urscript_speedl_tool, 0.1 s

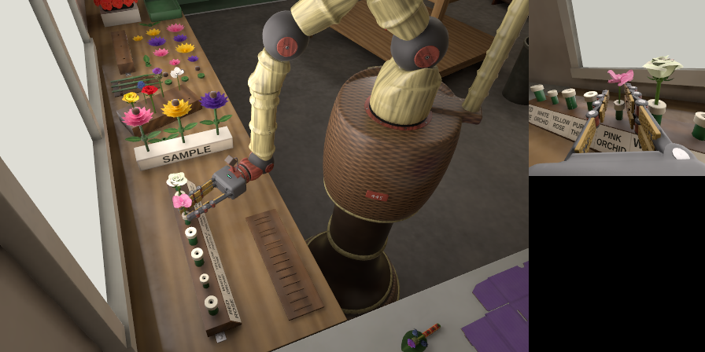R -212 822 636, -74 3 -68, -68 0 74, 32. Base. Camera 1772, 0 73 68, 100 0 0

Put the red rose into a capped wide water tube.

speedl(in_tool([0.002, 0.010, -0.135, 0.00, 0.00, 0.00]), a=5)
rq_move(193)
set_base([0.000, 0.000, 0.00])
